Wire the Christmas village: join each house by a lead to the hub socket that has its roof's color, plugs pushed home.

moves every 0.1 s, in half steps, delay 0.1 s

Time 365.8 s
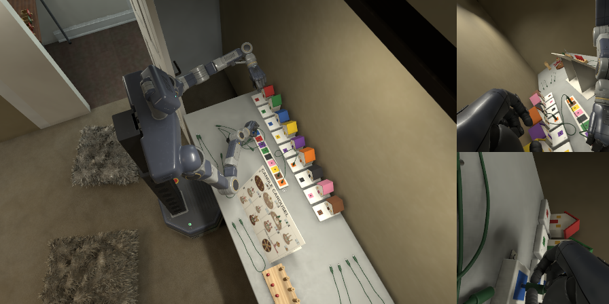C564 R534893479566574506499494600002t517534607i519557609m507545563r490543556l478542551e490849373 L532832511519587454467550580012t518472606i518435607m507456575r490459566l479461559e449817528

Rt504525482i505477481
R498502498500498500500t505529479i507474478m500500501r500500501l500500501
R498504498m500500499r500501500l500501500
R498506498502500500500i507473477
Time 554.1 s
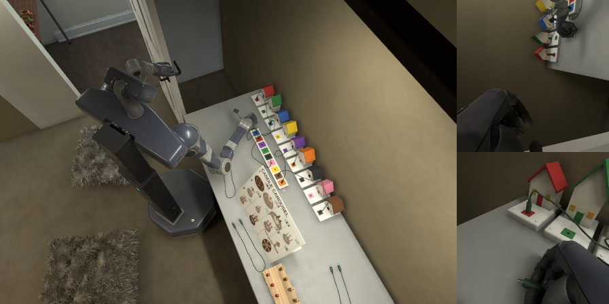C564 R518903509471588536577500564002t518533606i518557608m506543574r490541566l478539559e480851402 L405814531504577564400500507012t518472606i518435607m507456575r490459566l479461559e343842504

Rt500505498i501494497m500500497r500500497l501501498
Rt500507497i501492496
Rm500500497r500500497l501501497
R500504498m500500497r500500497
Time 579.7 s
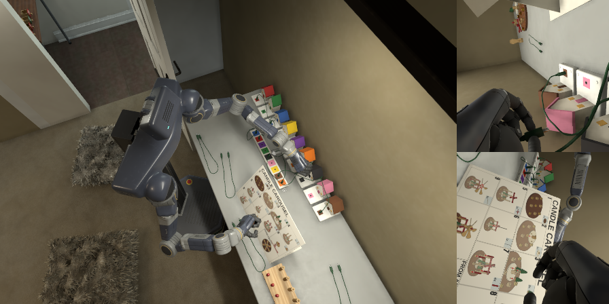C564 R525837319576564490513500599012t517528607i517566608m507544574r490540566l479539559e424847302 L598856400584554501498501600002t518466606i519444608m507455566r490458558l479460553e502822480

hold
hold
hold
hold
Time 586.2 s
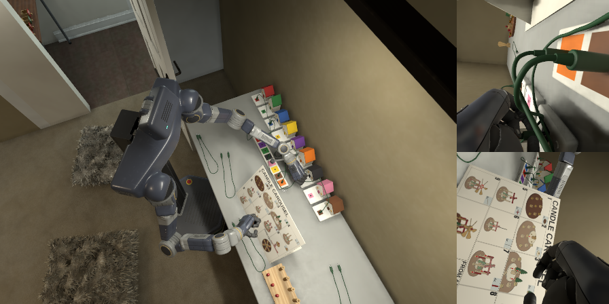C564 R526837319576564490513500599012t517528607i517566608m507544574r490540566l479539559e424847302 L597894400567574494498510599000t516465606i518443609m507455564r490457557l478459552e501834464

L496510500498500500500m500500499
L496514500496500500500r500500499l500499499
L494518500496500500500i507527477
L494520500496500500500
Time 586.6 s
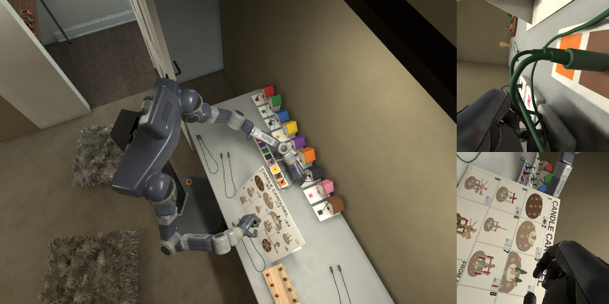C564 R525837319576564490513500599012t517528607i517566608m507544574r490540566l479539559e424847302 L597894400567574493497512599000t516464606i518442609m507455563r490457556l478458551e500835463

L494524500496502500500
L494526500496502500500
L494524498
L494522500498500500500
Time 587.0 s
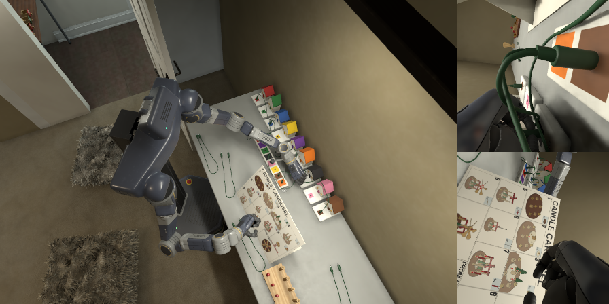C564 R525837319576564490513500599012t517528607i517566608m507544574r490540566l479539559e425847302 L597896400568573490498515599000t516463606i518442609m507455563r490457556l478458551e499836462

hold
hold
hold
L494516498t506474480i507528477
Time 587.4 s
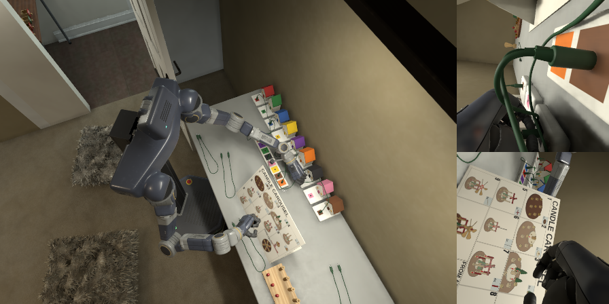C564 R525837319576564490513500599012t517528607i517566608m507544574r490540566l479539559e425847302 L597896400568573490498516599000t515463605i518442609m507455563r490457556l478458551e499837461

L494510498t505480487i505521484m500500502r500501502l500501501
L494506500t503495497i501506494m499500506r500501504l501502505
L494504500t502507501i499493498m499499508r500503507l501503506
L492502501t502510502i499491498m499501510r500502508l501502507
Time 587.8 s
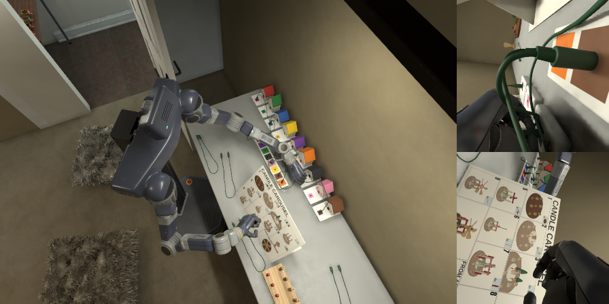C564 R526838318576564490513500599012t517528607i517566608m507544574r490540566l479539559e424847302 L597896400567573490498516599001t516464606i518441608m506456568r490459560l479460555e498837462

L488496501t502511503i499491500m500501508r500501507l500501504
L478480504t500505500i499496500m500501504r500499505
L466466507i500500501r500500504l500500501
L454452507i500501500m500500499r500500501e483478569
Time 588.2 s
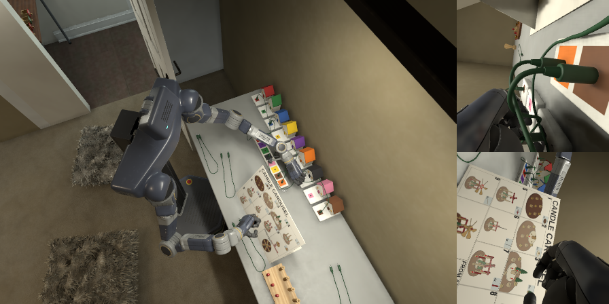C564 R526837318576564490513500599012t517528607i517566608m507544574r490540566l479539559e424847302 L592892401567573490498516599013t518473607i517433607m506457575r490459567l478461559e495837469

L444446508r500500499
L442452508t500499500
L450462506
L464474505
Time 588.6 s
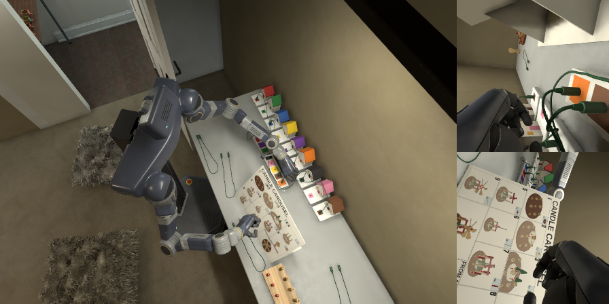C564 R526837319576564490513500599012t517528607i517566608m507544574r490540566l479539559e424847302 L581881402568573490498516599012t517472606i517434608m506457574r490459566l478461559e491831484

L478484504
L490494501
hold
hold
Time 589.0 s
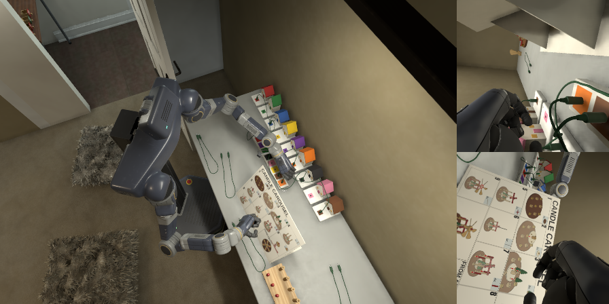C564 R526837319576564490513500599012t517528607i517566608m507544574r490540566l479539559e424847302 L578879403567573490498516599012t517472606i517434607m506457574r490459566l478461559e490830486

R480512524501498510500 L498488504500496502500t500499500i500501500e513478511
R462524551502496522500 L494474506500490506500t500495498i501505498m500500498r500500498l500500499e513472517
R447532572502492530500 L491454511501484510500t500498499i500502499m500499500r500500499l501500500e499494510
R438538583503490536500 L489438517501476514500t500501500i500500501m500500501e486514501
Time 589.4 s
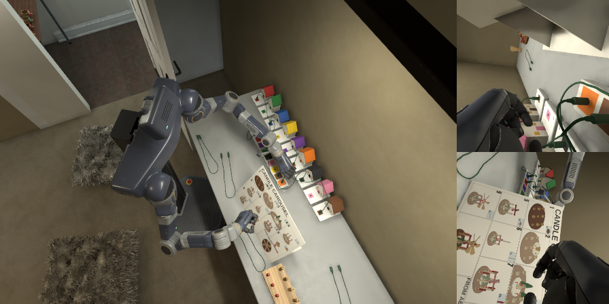C564 R519842328566574493510500599012t517528607i517566608m507544574r490540566l479539559e424848303 L577873404565576495491515598008t518469605i518437606m506457573r490459565l479461559e491828489

R433542589503492538500 L490422525501468518500r500500501l500500501
R431544594503492540500 L490410529502460520500t500502501i500499501
R431546594501490540500 L488406533502454522500
R433546593501490540500 L486410533500452526500
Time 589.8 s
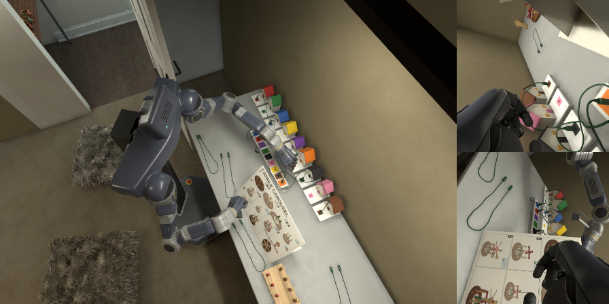C564 R504852349542591499503500600012t517528607i517566608m507544574r490540566l479539559e426850307 L574854411552585512461510592011t517472606i518435608m506457575r490460566l478461560e491828488

R433546593501490540500 L485418535498450528500
R433548593499490542500e531502510 L485430535496450526500
R433548593497490540500e535502511 L486450529496460522500
R431548594497490540500 L490470521495472516500
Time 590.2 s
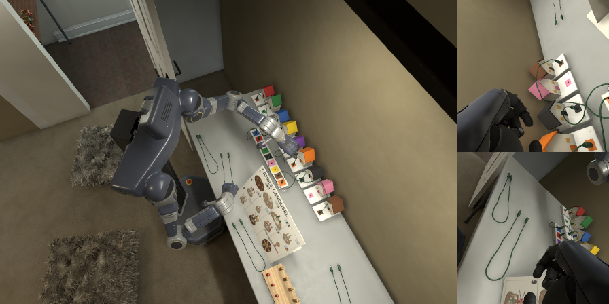C564 R489862370512599500496500600012t517528607i517566608m507544574r490540566l479539559e431851311 L571839419528593524431502573011t517472606i518435608m506457575r490460566l478461560e499821486

R433548593499492540500 L493486511497486508500
R433548595499492540500 L496496504500496504500
R433548593497490538500
R433548593495490538500 L498502498500500500500
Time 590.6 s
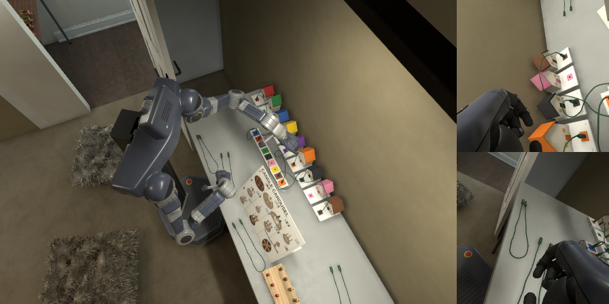C564 R473872391481598498488500599012t517528607i517566608m507544574r490540566l479539559e438853318 L570837420523594525427500568011t517472606i518435608m506457575r490459566l478461560e500819486

R437546589495492537500
R440544583497492534500
R453536566498494526500
R467524547497496518500
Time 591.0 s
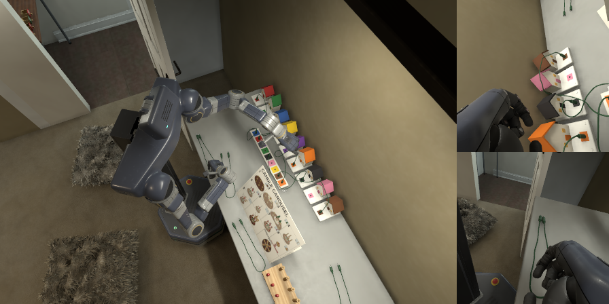C564 R460881409457590492482500598012t517528607i517566608m507544574r490540566l479539559e447853326 L570837420523594524427500568011t517472606i518435608m506457575r490459566l478461560e500819486

R484512523
hold
hold
R498502498
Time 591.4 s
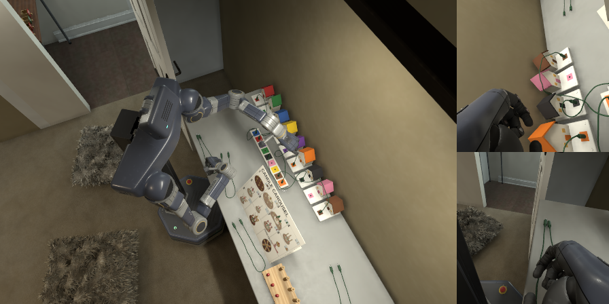C564 R458882412454588491481500598012t517528607i517566608m507544574r490540566l479539559e449853328 L570837420523594524427500568011t517472606i518435608m506457575r490459566l478461560e500819486

hold
hold
hold
R498502496 L498502498
hold
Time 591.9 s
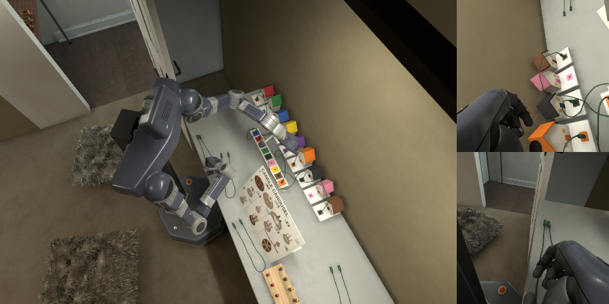C564 R458883412454588491481500598012t517528607i517566608m507544574r490540566l479539559e449853328 L570837420523594524427500568011t517472606i518435608m506457575r490459566l478461560e500819486

hold
hold
L486484479514502495500e525470490
L477464456527504490500e548448474
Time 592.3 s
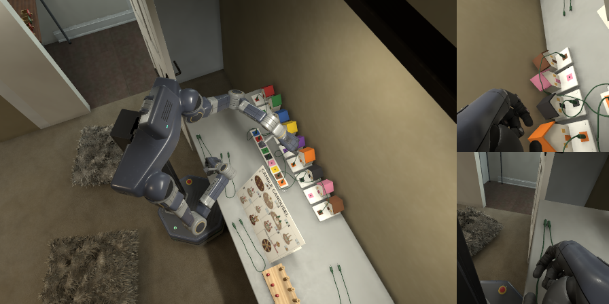C564 R458883412454588491481500598012t517528607i517566608m507544574r490540566l479539559e449853328 L569836419524593528427499568011t517472606i518435608m506457575r490460566l478461560e502817485

L467444436535506485500e564434451
L462430425537510481500e569424435
L462418423533516479500
L464412427525522480500
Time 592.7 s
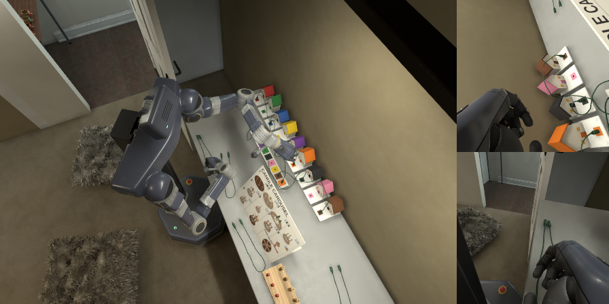C564 R458883412454588491481500598012t517528607i517566608m507544574r490540566l479539559e449853328 L563821405539579547432490573011t517472606i518435608m506457575r490460566l478461560e515803473

L467408434513530483500
L471408442501536488500e516446477
L478410452494540494500
L485414463488542499500
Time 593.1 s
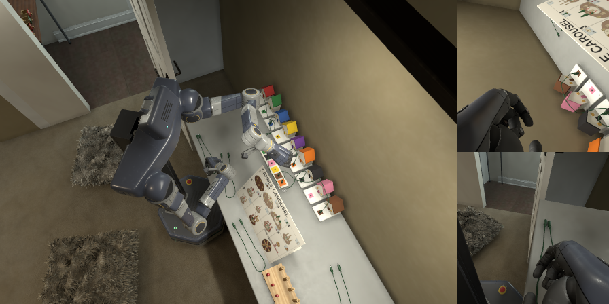C564 R458882412454588491481500598012t517528607i517566608m507544574r490540566l479539559e449853328 L557800391558573537452494587011t517472606i518435608m506457575r490460566l478461560e519791466

L492436475486536503500
L497458486488524505500
L498480494494512502500
L498494496498504500500
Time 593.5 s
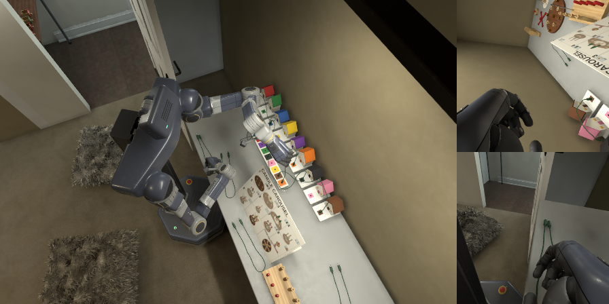C564 R458883412454588491481500598012t517528607i517566608m507544574r490540566l479539559e449853328 L557790387562576520470500595011t517472606i518435608m506457575r490460566l478461560e519791467

L496502498
hold
B500500501
L498502500 B500502507
B500505519
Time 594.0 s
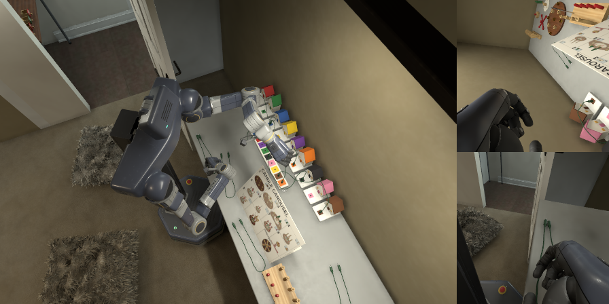C564 R458883412454588491481500598012t517528607i517566608m507544574r490540566l479539559e449853328 L557790387562576519470500595011t517472606i518435608m506457575r490460566l478461560e518791468

B499508533
B499512545
B499515555
B498516564
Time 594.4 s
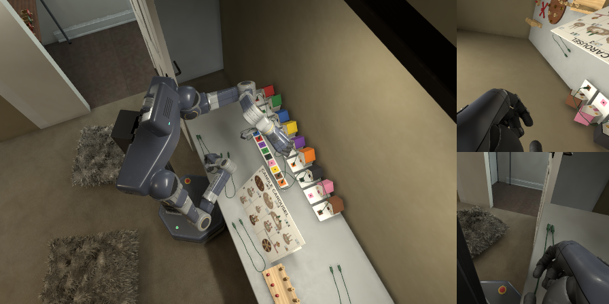C564 R457883420455588486470500596012t517528607i517566608m507544574r490540566l479539559e459853338 L558790406559576526460500591011t517472606i518435608m506457575r490460566l478461560e509791486

B497517570
B498519573
R498502498500500500500 B498519574
B498518572
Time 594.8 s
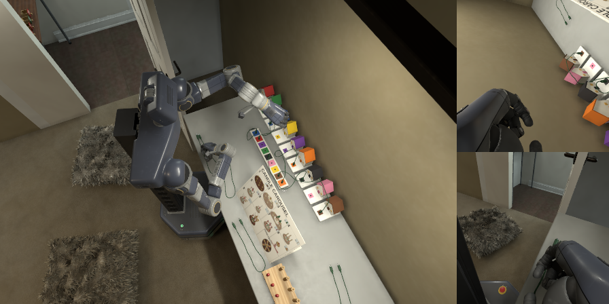C564 R452883437459588477451500587012t517528607i517566608m507544574r490540566l479539559e471853357 L553790445552576538441500581011t517472606i518435608m506457575r490460566l478461560e488791512

B498517568
B498516561
B498514552
B499511541
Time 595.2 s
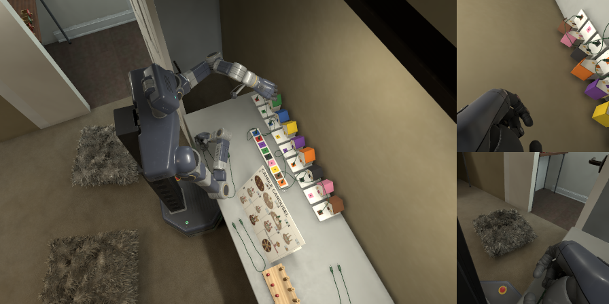C564 R444883450465588469434500575012t517528607i517566608m507544574r490540566l479539559e479853375 L542790479543577548426500567011t517472606i518435608m506457575r490460566l478461560e466791531

B500507529
B500503515
hold
hold
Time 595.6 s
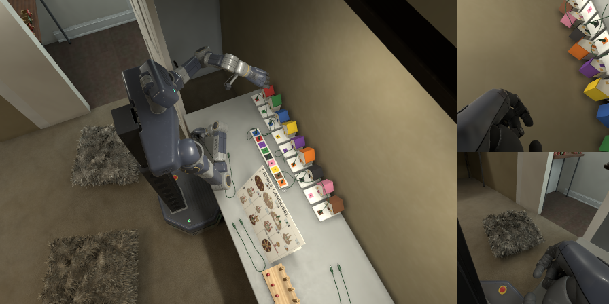C564 R441883455467588466429500570012t517528607i517566608m507544574r490540566l479539559e480853380 L536790491540577551421500562011t517472606i518435608m506457575r490460566l478461560e459791535

hold
hold
hold
hold
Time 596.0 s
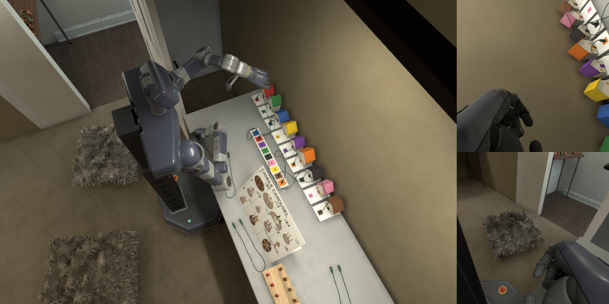C564 R441883455467588467429500570012t517528607i517566608m507544574r490540566l479539559e480853380 L536790490540576551421500562011t517472606i518435608m506457575r490460566l478461560e459791535

hold
hold
R527492510
R556482524
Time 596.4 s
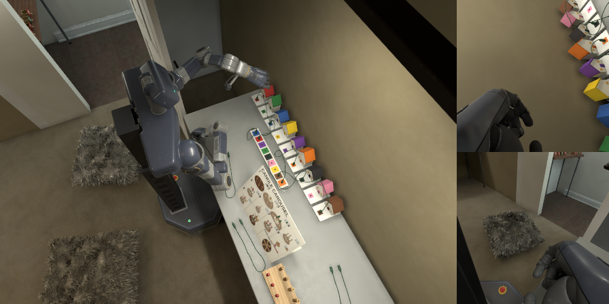C564 R441882455467588467429500570012t517528607i517566608m507544574r490540566l479539559e482852381 L536790490540576551421500562011t517472606i518435608m506457575r490460566l478461560e459791535

R579480536
R583484538
R554506522
R518530501
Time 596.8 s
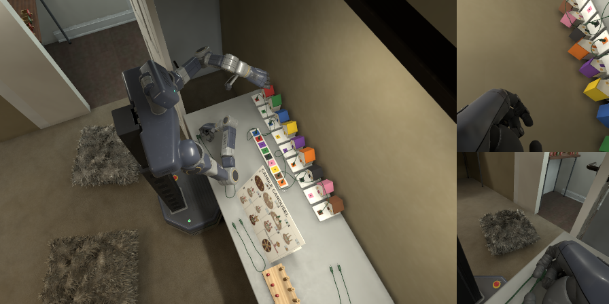C564 R458878462467588467429500570012t517528607i517566608m507544574r490540566l479539559e492847387 L536790490540576551421500562011t517472606i518435608m506457575r490460566l478461560e459791535

R499526492
R498510496
hold
hold
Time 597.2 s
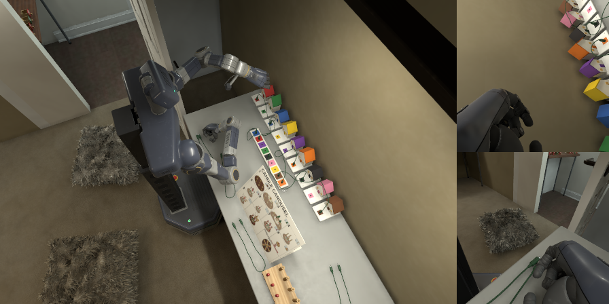C564 R459882462467588467429500570012t517528607i517566608m507544574r490540566l479539559e491847387 L536790490540576551421500562011t517472606i518435608m506457575r490460566l478461560e459791535

R505498510500518500500
R510492521500538498500
R514488531500556498500e478514470
R517486535502568498500e467520464
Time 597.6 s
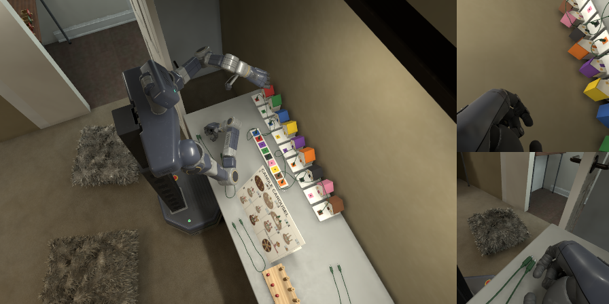C564 R460881466462588473444501583012t517528607i517566608m507544574r490540566l479539559e487850383 L536790490540576551421500562011t517472606i518435608m506457575r490460566l478461560e459791535

R519488535502572498500e451526466
R519490535500572498500
R519494533500572498500
R518498529500572498500
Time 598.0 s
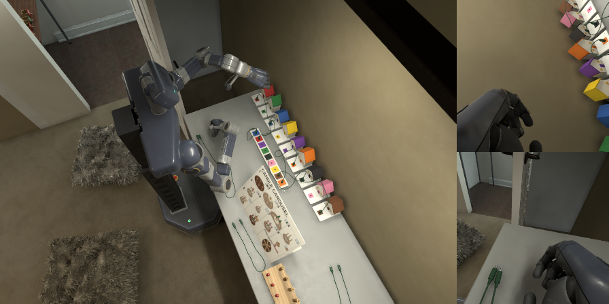C564 R465878474454589497495501600012t517528607i517566608m507544574r490540566l479539559e474855377 L536790490540576551421500562011t517472606i518435608m506457575r490460566l478461560e459791535

R518502527500572498500
R518504525500572498500
R518508521500570500500
R517510517502568500500
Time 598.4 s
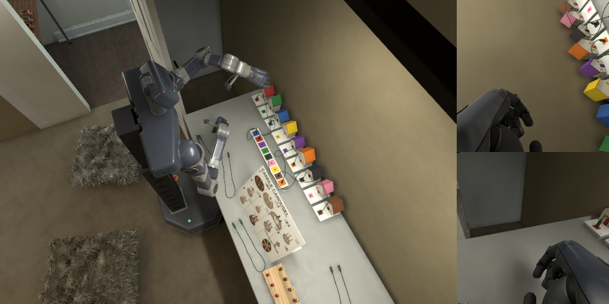C564 R470878481459589521547501588012t517528607i517566608m507544574r490540566l479539559e458858375 L536790490540576551421500562011t517472606i518435608m506457575r490460566l478461560e459791535

R517512515502564498500
R515514513500560498500
R515516511500556500500
R515516509502552500500
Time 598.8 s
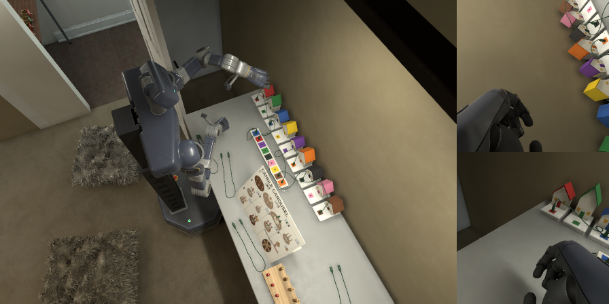C564 R474881485473589537582501557012t517528607i517566608m507544574r490540566l479539559e457859376 L536790490540576551421500562011t517472606i518435608m506457575r490460566l478461560e459791535

R511512507504540500500
R506508506504528500500
R504504502502516500500
hold
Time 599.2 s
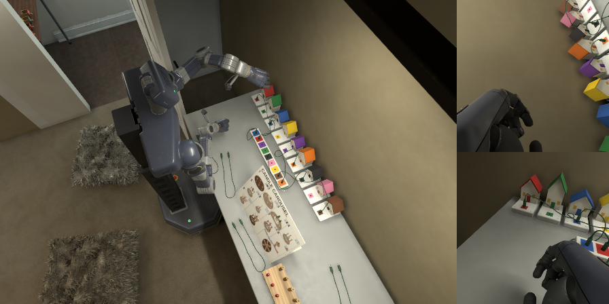C564 R477883487484588545594500534012t517528607i517566608m507544574r490540566l479539559e461858378 L536790490540576551421500562011t517472606i518435608m506457575r490460566l478461560e459791535

hold
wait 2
B499500500
B492499500
B478497499
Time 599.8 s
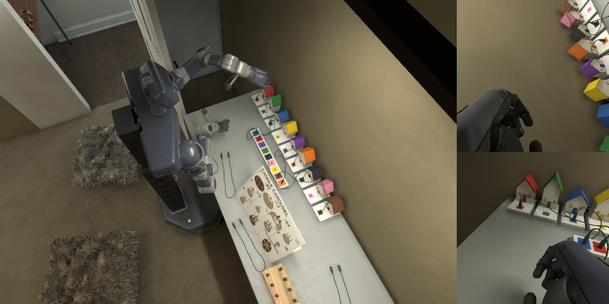C564 R477883487484588545595500533012t517528607i517566608m507544574r490540566l479539559e461858378 L536790490540576551421500562011t517472606i518435608m506457575r490460566l478461560e458791534

B463494499
R489498491500500498500 B451492499
B445492499
R498500496 B444492498
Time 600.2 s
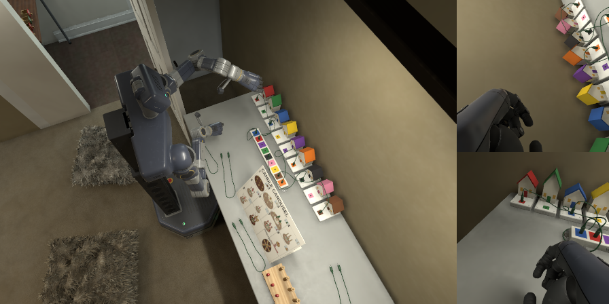C564 R461883478485588544595500532012t517528607i517566608m507544574r490540566l479539559e443858368 L520790481540576551422500562011t517472606i518435608m506457575r490460566l478461560e441790524

B449493499
B459494499
B472496499
B488498499
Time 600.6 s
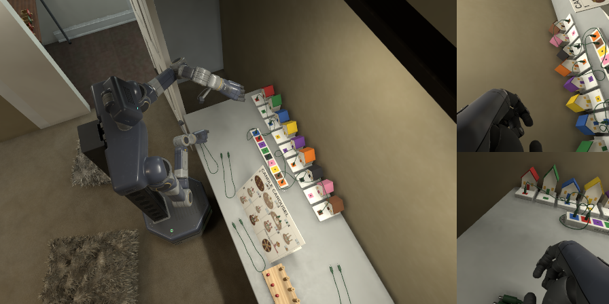C564 R443882467485588545595500532012t517528607i517566608m507544574r490540566l479539559e427858358 L502789469540576551422500562011t517472606i518435608m506457575r490460566l478461560e426791514

hold
hold
hold
hold
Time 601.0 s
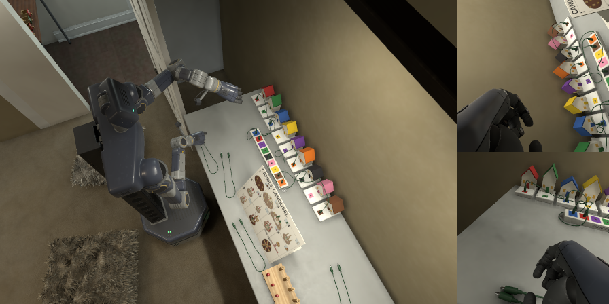C564 R443883467485588545595500532012t517528607i517566608m507544574r490540566l479539559e427858358 L503790469540577550422500562011t517472606i518435608m506457575r490460566l478461560e426791514

hold
hold
hold
hold
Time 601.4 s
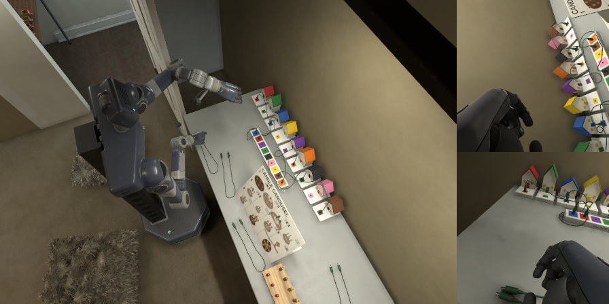C564 R442882466485588545595500532012t517528607i517566608m507544574r490540566l479539559e427858358 L501789469540576551422500562011t517472606i518435608m506457575r490460566l478461560e425791514

hold
R490522505500498500500
R479544514
R474562524500496500500
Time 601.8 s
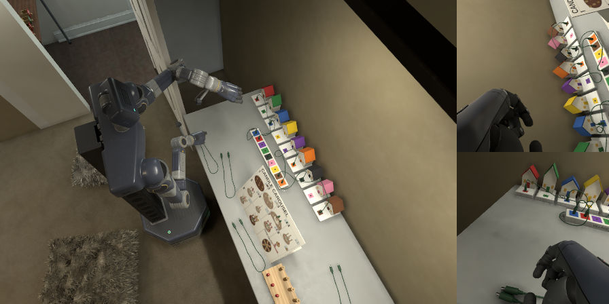C564 R441886468484588544595500533012t517528607i517566608m507544574r490540566l479539559e428858359 L502790469540576550422500562011t517472606i518435608m506457575r490460566l478461560e425791514

R474570530500494500500
R480560530
R488540523
R497522514
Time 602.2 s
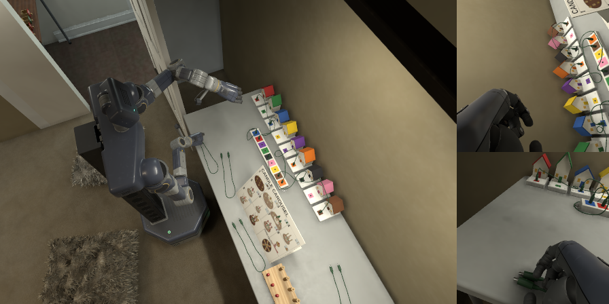C564 R437899474483588544594500535012t517528607i517566608m507544574r490540566l479539559e433857365 L502790469540576550422500562011t517472606i518435608m506457575r490460566l478461560e425791514

R504514506
R508510501
R508514499500498500500
R506518500
